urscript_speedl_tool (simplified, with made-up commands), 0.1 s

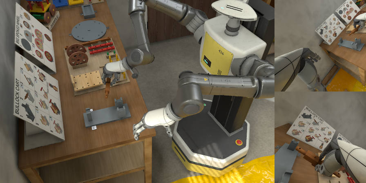R -182 1043 1004, -29 96 3, -95 -29 5, 6, tips 16 35 134, 17 66 135, 7 48 68, -11 47 60. L 33 881 590, 0 100 0, 100 0 -5, 104, tips 9 10 133, 25 -112 135, 7 -113 135, -11 -113 131. Base. Camera 1174, -3 74 67, 100 3 0

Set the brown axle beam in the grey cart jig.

right: speedl(in_tool([0.204, -0.107, -0.015, -0.04, 0.26, -0.66]), a=5)
right: rq_move(255)
right: set_thumb([0.000, 0.000, 0.000])
right: set_index([0.000, 0.000, 0.000])
right: set_middle([0.000, 0.000, 0.000])
right: set_ring([0.000, 0.000, 0.000])
left: speedl(in_tool([0.004, 0.000, -0.002, 0.00, 0.00, 0.00]), a=5)
left: rq_move(0)
left: set_thumb([0.000, 0.000, 0.000])
left: set_index([0.000, 0.000, 0.000])
left: set_middle([0.000, 0.000, 0.000])
left: set_ring([0.000, 0.000, 0.000])
set_base([0.000, 0.000, 0.00])
